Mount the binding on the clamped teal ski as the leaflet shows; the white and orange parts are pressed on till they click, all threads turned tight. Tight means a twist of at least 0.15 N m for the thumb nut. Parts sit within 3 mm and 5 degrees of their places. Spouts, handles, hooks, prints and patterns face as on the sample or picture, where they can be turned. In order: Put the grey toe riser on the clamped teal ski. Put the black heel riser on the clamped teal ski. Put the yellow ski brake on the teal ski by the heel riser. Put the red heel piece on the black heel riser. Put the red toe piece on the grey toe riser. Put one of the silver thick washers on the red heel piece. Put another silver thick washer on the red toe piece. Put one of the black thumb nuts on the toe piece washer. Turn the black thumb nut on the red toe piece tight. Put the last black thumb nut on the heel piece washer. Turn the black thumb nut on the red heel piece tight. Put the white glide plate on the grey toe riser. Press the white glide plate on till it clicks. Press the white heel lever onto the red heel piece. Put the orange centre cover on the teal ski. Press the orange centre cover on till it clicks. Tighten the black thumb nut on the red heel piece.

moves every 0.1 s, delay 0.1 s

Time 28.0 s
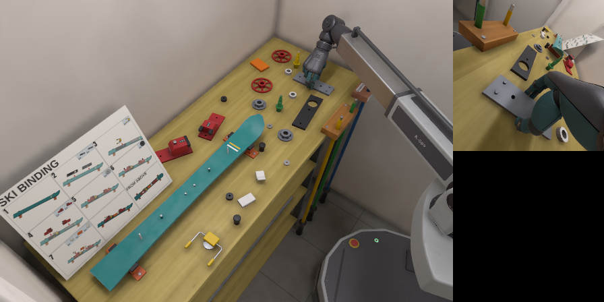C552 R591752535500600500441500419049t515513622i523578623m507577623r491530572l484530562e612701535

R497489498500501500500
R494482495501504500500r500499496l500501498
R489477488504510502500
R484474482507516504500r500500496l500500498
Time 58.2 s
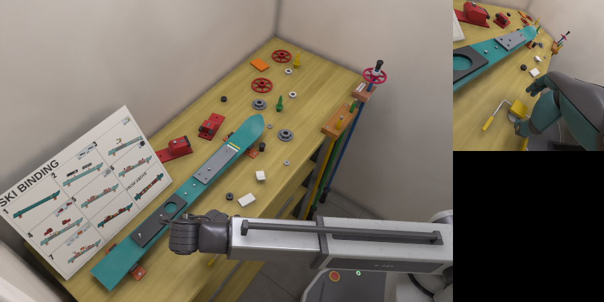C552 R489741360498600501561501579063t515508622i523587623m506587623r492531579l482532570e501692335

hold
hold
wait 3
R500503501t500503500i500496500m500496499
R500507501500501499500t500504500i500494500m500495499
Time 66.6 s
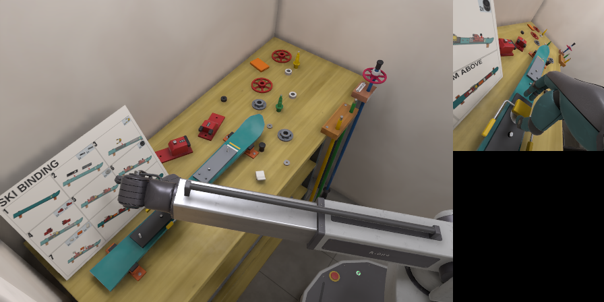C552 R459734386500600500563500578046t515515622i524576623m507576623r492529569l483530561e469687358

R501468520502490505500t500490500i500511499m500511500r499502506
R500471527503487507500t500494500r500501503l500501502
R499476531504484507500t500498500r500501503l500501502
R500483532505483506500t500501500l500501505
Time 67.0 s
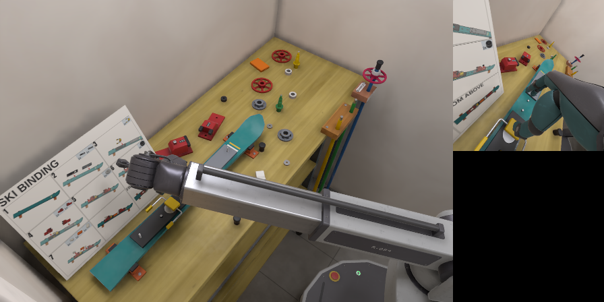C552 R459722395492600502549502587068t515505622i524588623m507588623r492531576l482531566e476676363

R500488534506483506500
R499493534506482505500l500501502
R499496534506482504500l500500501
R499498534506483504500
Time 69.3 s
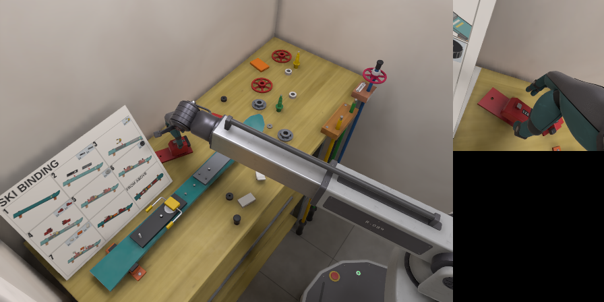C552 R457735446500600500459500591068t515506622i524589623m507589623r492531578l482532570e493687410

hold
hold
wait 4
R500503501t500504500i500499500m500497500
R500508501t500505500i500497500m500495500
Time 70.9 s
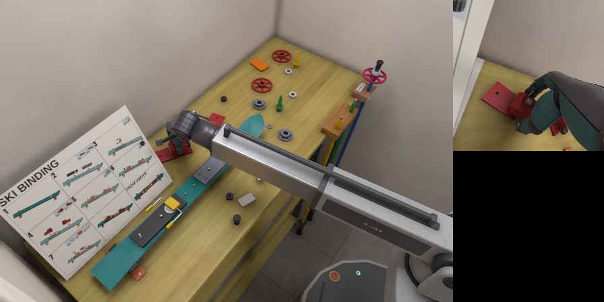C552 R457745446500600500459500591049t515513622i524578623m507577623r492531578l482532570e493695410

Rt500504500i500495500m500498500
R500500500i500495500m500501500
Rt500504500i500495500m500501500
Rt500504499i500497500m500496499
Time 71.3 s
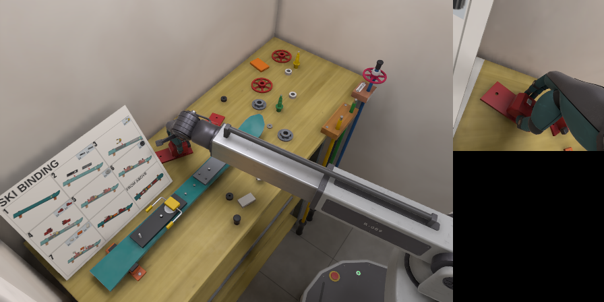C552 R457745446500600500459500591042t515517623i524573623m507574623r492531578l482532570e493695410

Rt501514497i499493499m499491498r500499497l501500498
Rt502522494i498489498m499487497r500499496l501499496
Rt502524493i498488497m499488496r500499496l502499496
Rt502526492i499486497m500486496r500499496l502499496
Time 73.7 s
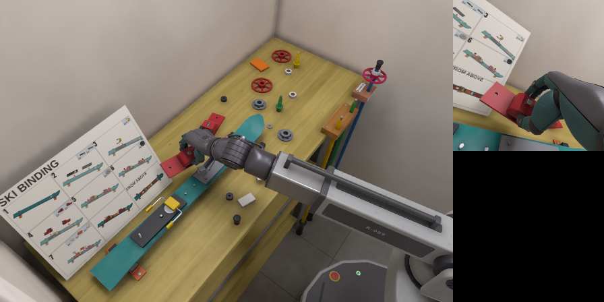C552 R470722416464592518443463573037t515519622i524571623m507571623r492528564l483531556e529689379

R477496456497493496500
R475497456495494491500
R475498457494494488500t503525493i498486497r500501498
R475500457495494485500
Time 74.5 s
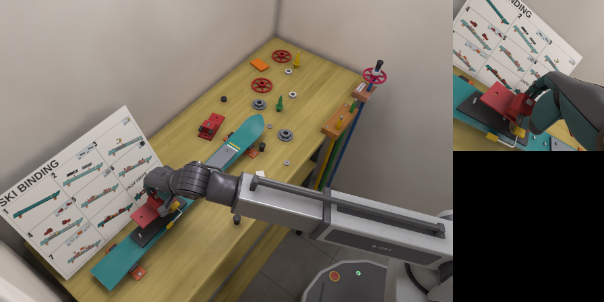C552 R450722378489599503424490564037t515518622i524571623m507571623r492529564l483531556e504679357

R494505490498498493500
R497503496
hold
hold
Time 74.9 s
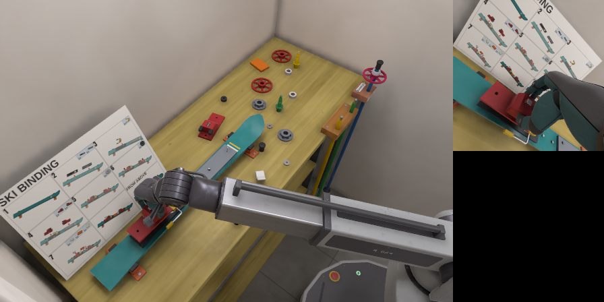C552 R447725371500600500422500562037t515518622i524571623m507571623r492529564l483531556e496678353

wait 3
R500499502
hold
R501499502
hold
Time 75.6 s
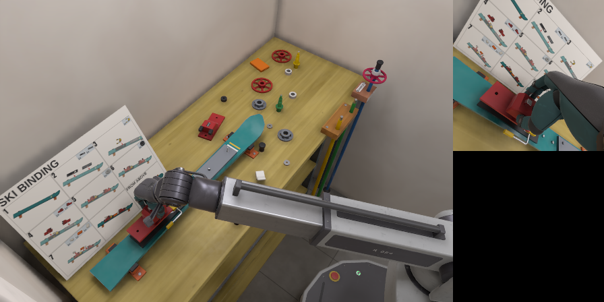C552 R447725372500600500422500562037t515518622i524571623m507571623r492529564l483531556e496678354

hold
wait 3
R499504501500500499500
R499509500501500498500
R499509500
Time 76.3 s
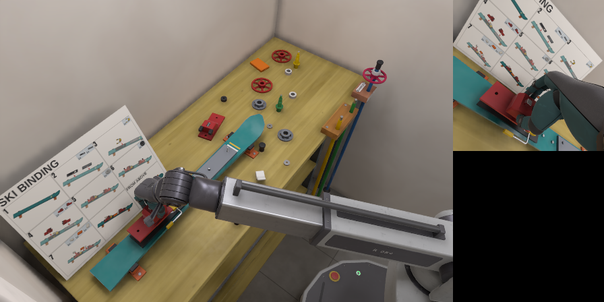C552 R447726372501600500422500562037t515518622i524571623m507571623r492529564l483531556e496679354

R500506500
hold
R500500501
hold
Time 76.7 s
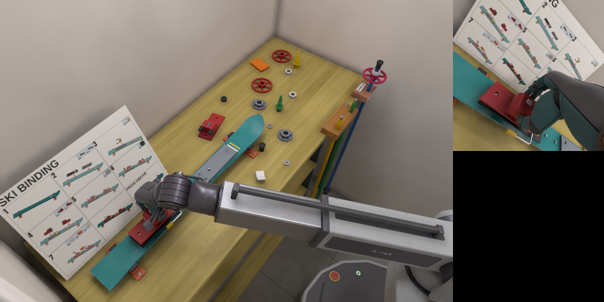C552 R447729372502600501422501562037t515518622i524571623m507571623r492529564l483531556e495681353

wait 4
R500501501
R501503501
R501504501501499500500
R500503501
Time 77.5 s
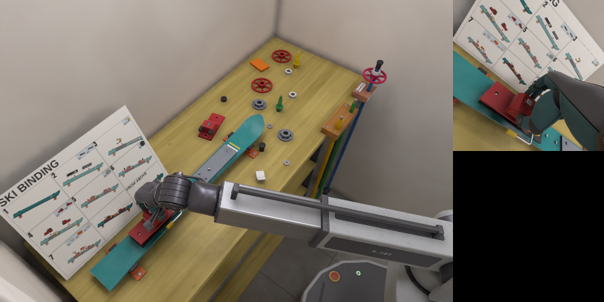C552 R447730372502600501422501562037t515518622i524571623m507571623r492529564l483531556e495683353

R500503501
R500503501
R500504501
R500504501t501526493m499486495
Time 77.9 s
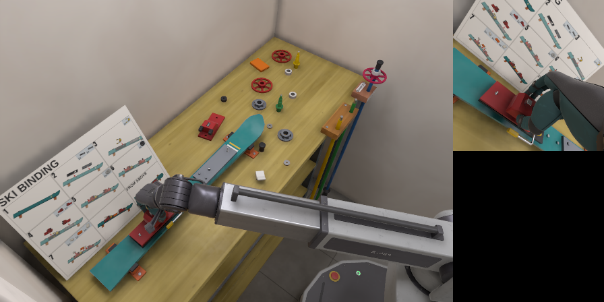C552 R447731372502600502421500562037t515518622i524571623m507571623r492529564l483531556e495684353

R500503501
R500503501
R500503501
hold
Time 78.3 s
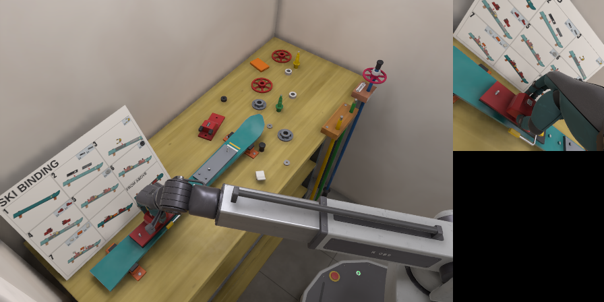C552 R447733372502600502421500562037t515518622i524571623m506571623r492529564l483531556e495685353

R500500501
hold
R500500501
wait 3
R500501501t500513497i499493499m500493498
Rt499500500i500499500m500499500r500501500
Rt500499500i500501500m500501500r500500499
Rr500499500
R501500501t501500500i500501500m500501500r500499500
R500499501t500499500i500501500m500501500
R500497501t500496500i500505500m500505500l500500501
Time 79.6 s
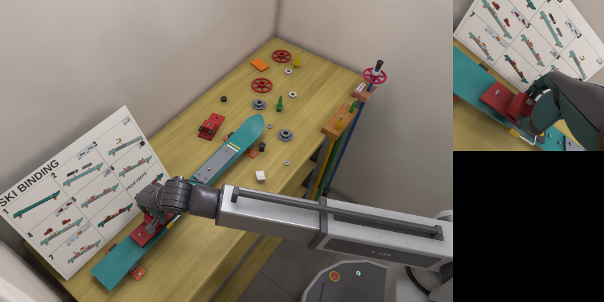C552 R448733372502600502421500562042t515516622i524573623m506573623r493528564l483531556e496685353

R500493501t500493500i500509500m500510500r499500503l500500505
R501487502t500492500i500511500m500512500r499502509l500499507
R502481505500500501500t500491500i500512500m500512500r499501507l499501507
R505478513500500504500t500493500i500510500m500510500r500501504l500501505
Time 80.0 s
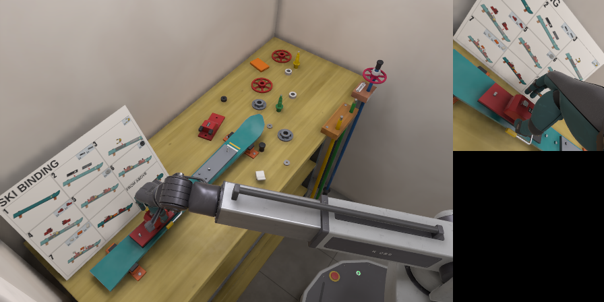C552 R448728372502600502421500562060t515509622i524583623m506584623r492529570l483530561e496682353

R509477523501499507500t500496500r500501503l500501503
R514480534503497512500r500501503l500501502
R518487542505497515500r499501503l500501502
R520493547507497516500r499501504l500501506
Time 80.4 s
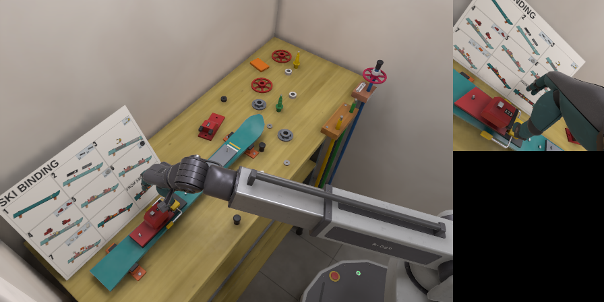C552 R453719386485599506421484559073t515503622i524591623m506592623r492530575l482532566e509678364

R520498550508497516500l500501505
R520502551509497515500
R520505550509497514500
R520506550509497511500
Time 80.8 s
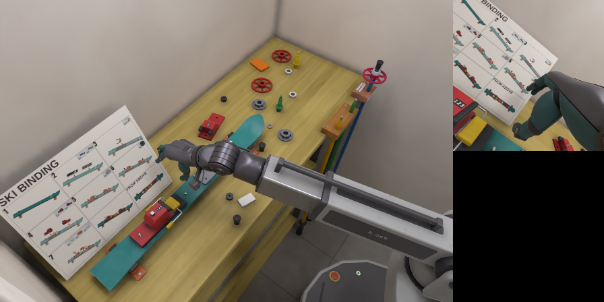C552 R460718405465592516424462552073t515503622i524591623m506592623r491531579l482532570e522685375

R519507550509497507500
R518508550507498501500
R518508550504498497500
R517509550501498492500
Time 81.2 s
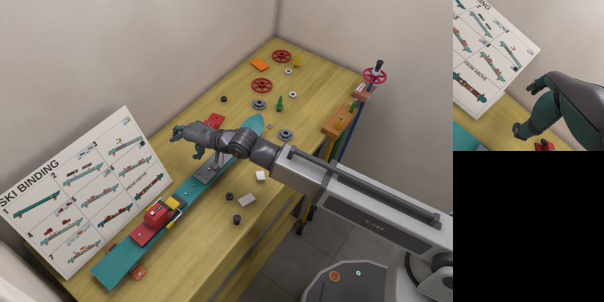C552 R468721427458587524424452544073t515503622i524591623m506592623r491531579l482532570e533692391

R516510551498497488500
R515511551496497486500
R515512550494497485500
R515515549493497484500
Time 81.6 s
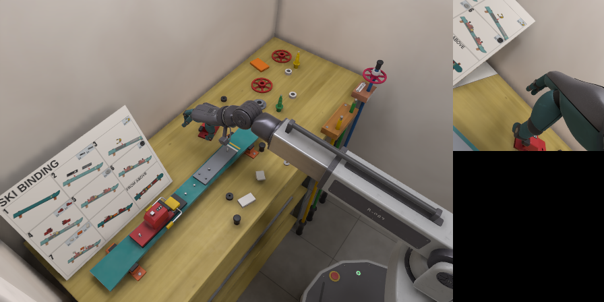C552 R476726449473594519415467542073t515503622i524591623m506592623r491531579l482532570e535690412

R515517548492497485500
R512518541491498486500
R509517533491498488500
R506514523494499492500
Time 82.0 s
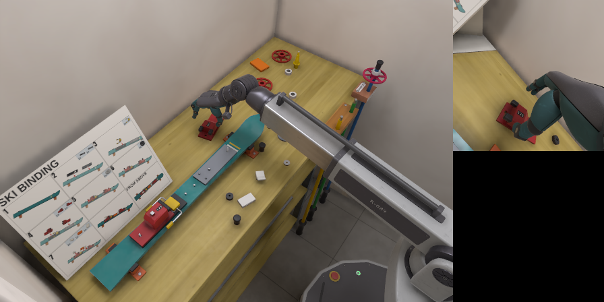C552 R484735469495600504409494541073t515503622i524591623m506592623r491531579l482532570e530688441

R503510513496499495500
R502506505
hold
hold
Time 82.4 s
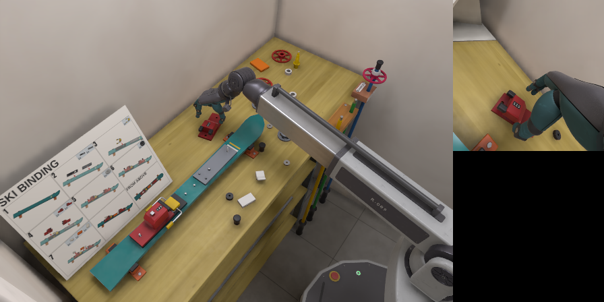C552 R485738472500600500408500540073t515503622i524591623m506592623r491531579l482532570e529689446

hold
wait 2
R499500499
hold
hold
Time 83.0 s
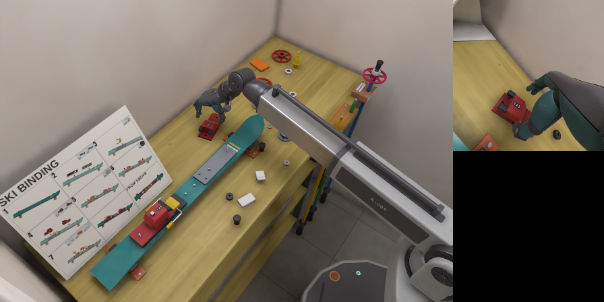C552 R485738472500600500408500540073t515503622i524591623m506592623r491531579l482532570e529689446

R499500500
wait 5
R500503500t500504500i500496501m500497500
R500507500t500505500i500495501m500496500
R500512501m500496500
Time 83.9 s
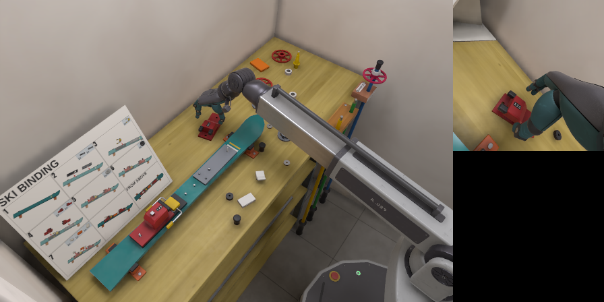C552 R485738472500600500408500540072t515504622i524590623m506591623r491531579l482532570e529690446

R500515501500501499500t500503500i500498500m500495500
R500515500t500502500m500495500
R499512500500500500500t500502500i500498500m500495500
R500508500t499503500i500497500m500495500
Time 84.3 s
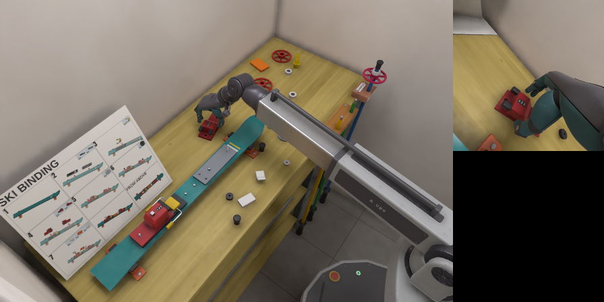C552 R485745472500600500409500541061t516509622i524586623m506584623r491531579l482532570e529696446

R500504500t499503500i500497500m500495500
Rt500503500i500497500m500494500
Rt500503500i500497500m500494500
Rt500503500i500497500m500494500
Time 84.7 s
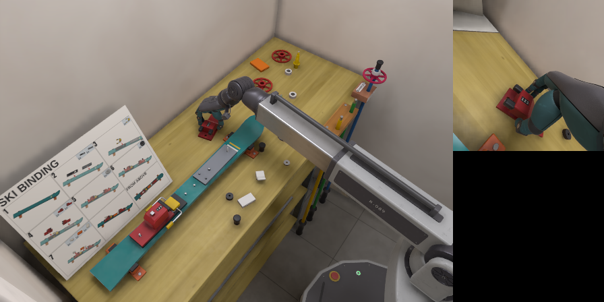C552 R485746472500600500409500540054t515512622i524582623m506579623r491531579l482532570e529697446

Rt500503500m500499500
Rt500504500i500498500
Ri500497500
Rt500499500
Ri500497500
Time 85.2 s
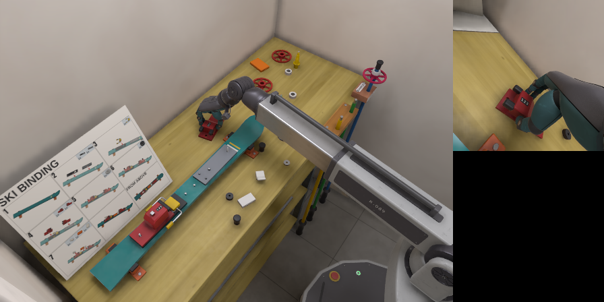C552 R485746472500600500409500540046t515516622i524578623m506577624r491531579l482532570e529697446

Ri500494500
Ri500493500
Rt500503499i500497499m500498499
Rt501512498i500496499m500494498r500499497l501500499
Rt502520496i499492499m500490498r501499496l501499496
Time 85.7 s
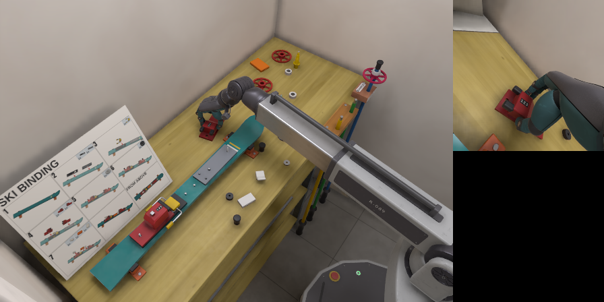C552 R485746472500600500409500540046t515514622i524573623m506576623r491531579l482532570e529697446

Rt502523495i499488498m500489497
Rr500499496l502499496
Rt502522495i499487498m500489497r500499496l502500496
Rr500499496l501500496
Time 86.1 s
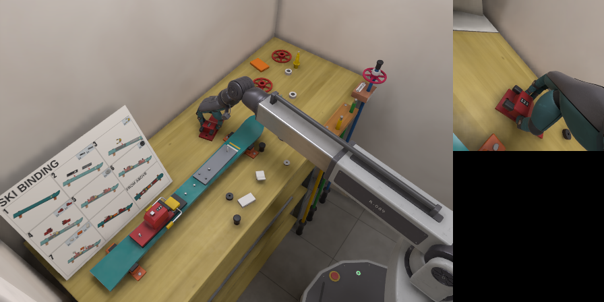C552 R485746472500600500409500540042t515516622i524573623m506573623r492530574l483531565e529697446

Rt502523494r500499496l501499496
Ri498488498r500499496l500499496
Rr500499496
Rr500499496l500500498
Rm499489497r500499496l500501498
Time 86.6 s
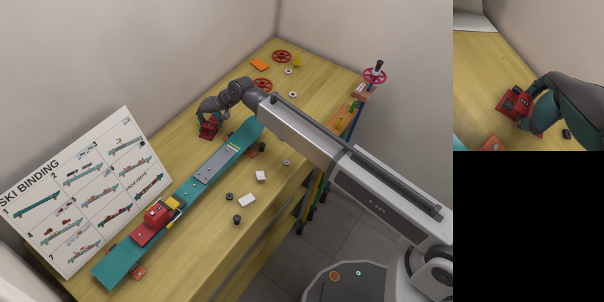C552 R485746472500600500409500540041t515517622i524573623m507573623r492528568l484530559e529697446

R500498500
R500495500
R500490496500501500500r500501497
R501484491
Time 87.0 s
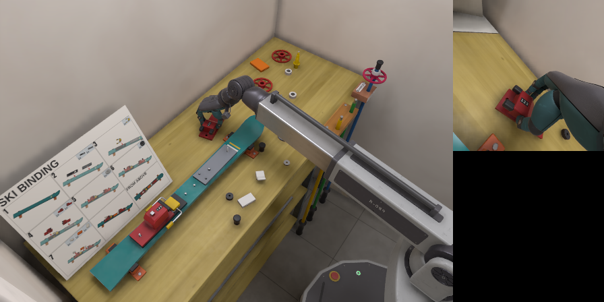C552 R485744471500600500409500541041t515517622i524573623m506573623r492528566l483531557e529695445

R503477483502503503500
R504473474505504506500
R506471464506505508500
R507472457506507509500
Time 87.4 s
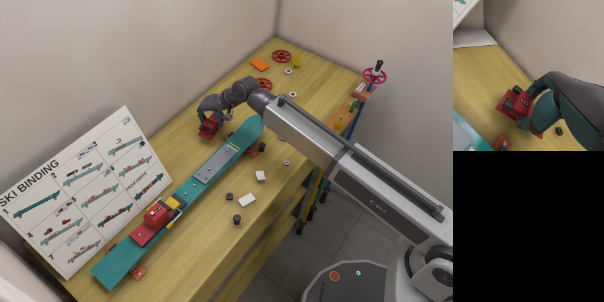C552 R486735463494600505411493545041t515517622i524573623m506573623r492529565l483531556e532690436

R507475455504508508500
R507479453501507505500
R506484453498507500500
R505491455495507496500
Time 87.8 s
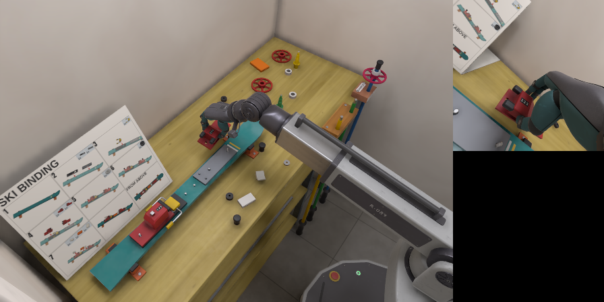C552 R489724440486599510418483555041t515517622i524573623m506573623r492529565l483531556e541683408

R503499463493506493500
R502505471493505491500
R501508481494503492500
R500508490496502494500
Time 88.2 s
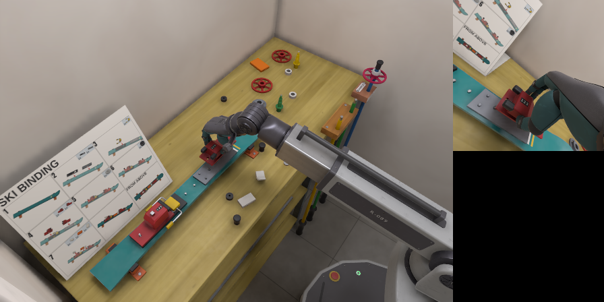C552 R491725427496600503422495562041t515517622i524573623m506573623r492529565l483531556e538680399

R500505497
hold
hold
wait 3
R500505501499500499500
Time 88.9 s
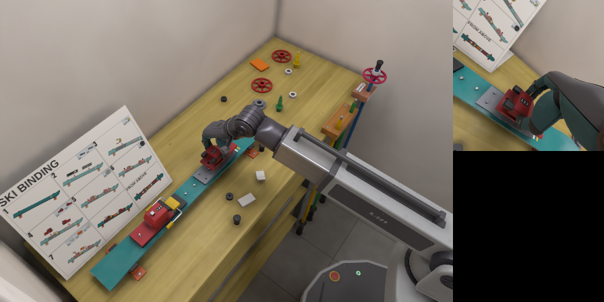C552 R491726425500600500422499563041t515517622i524573623m506573623r492529565l483531556e536681397

R500509502
R499509502500499499500
R499506501
hold
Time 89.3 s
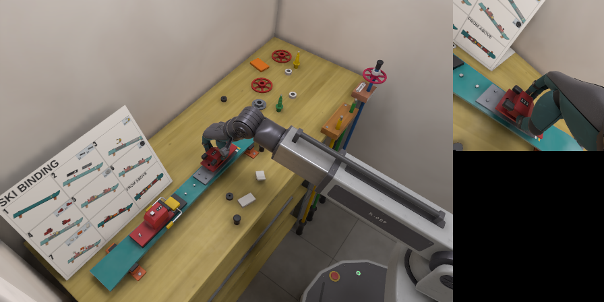C552 R491730426501600500422501562041t515517622i524573623m506573623r492529565l483531556e535683398

R500500500
hold
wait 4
R500501501
R500503501500501501500
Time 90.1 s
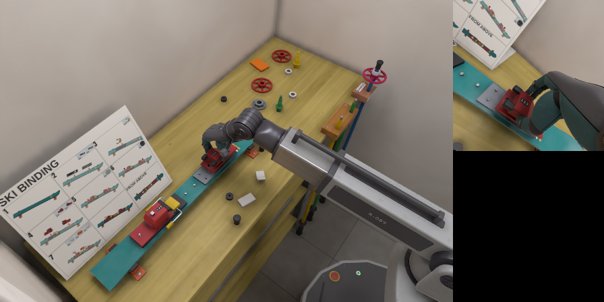C552 R491730426501600500422501562041t515517622i524573623m506573623r492529565l483531556e536684398

R500504501
R500504501t501522495r500500498
R500504501
R500504500
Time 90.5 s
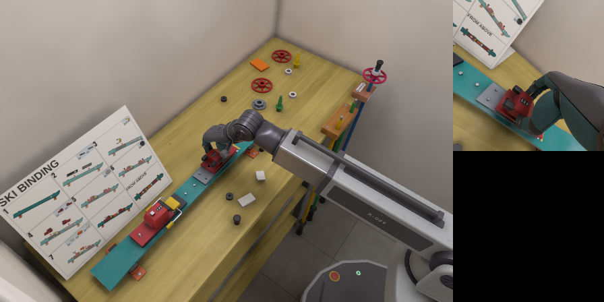C552 R491732426500600500422500563041t515517622i524573623m506573623r492528565l483531556e536685398

R500504500
R499504500
R499504501
R500504501
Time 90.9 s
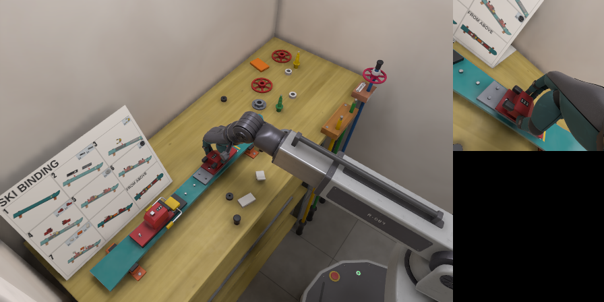C552 R491734426500600500422500563041t515517622i524573623m506573623r492528564l483531556e536687398

R500503501
R499500501
hold
hold
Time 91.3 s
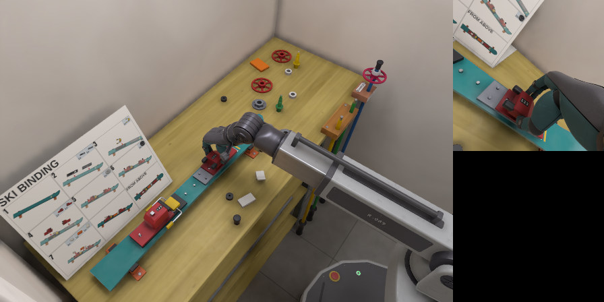C552 R491734426500600500422500563041t515516622i524573623m506573623r492528564l483531556e536687398

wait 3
R500501501t501521495i499489498m500490497
Rt501509499i500495500m500496499r500500499
Rt500499500i500501500m500501500r500500499l500500499
Rr499500500l500500499
R500500500m500501500r499500500l500500501
R500499500t500499500i500501500r500500501l500500501
R500498500t500498500i500502500m500502500r501500500
R500495501t500495500i500507500m500507500r500500502l500500502
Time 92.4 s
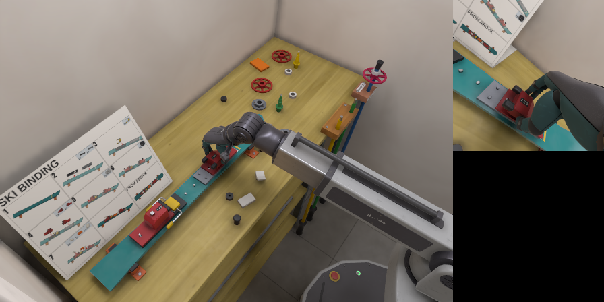C552 R491734426500600500422500563046t515514622i524575623m506575623r492528565l483531556e536687398

R501489501t500494500i500509500m500509500r500500503l500500504
R502484501501499500500t500497500r499502509l500500507
R504483501500498500500t500501500l500501510
R505484501500498500500t500502500r500501505l500500505
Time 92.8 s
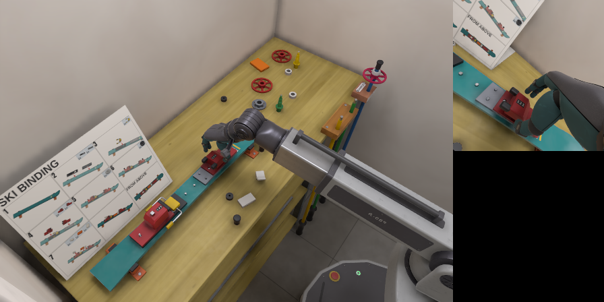C552 R492730426500600501422500562060t515509622i524583623m506583623r492529569l483531560e537683398

R505489501500498500500r500501503l499501504
R504494501r500501503
R502498501l500501505
hold
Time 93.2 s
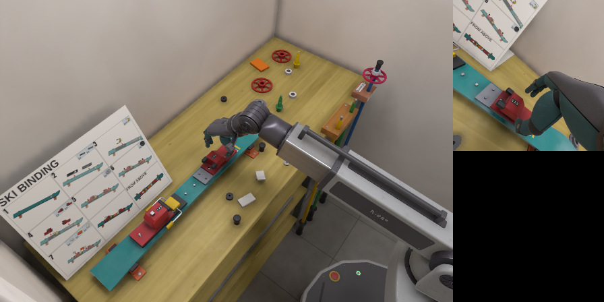C552 R494724426500600501420499560059t515511622i524584623m506584623r492531576l482532567e539679398

hold
hold
Rt500499500i499501500m500499500
Rt500495500i498506499m499490498
Rt500488501i495513498m498472489
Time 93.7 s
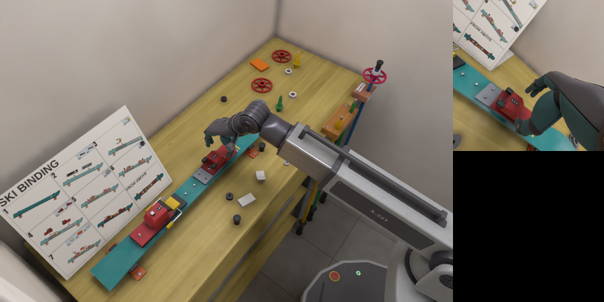C552 R494724426500600501420500560059t515510622i523585623m506584623r492531578l482532570e539679398

Rt500483500i494516496m499461476
Rt500485499i494513496m501465470
Rm501480476
Rm501492487
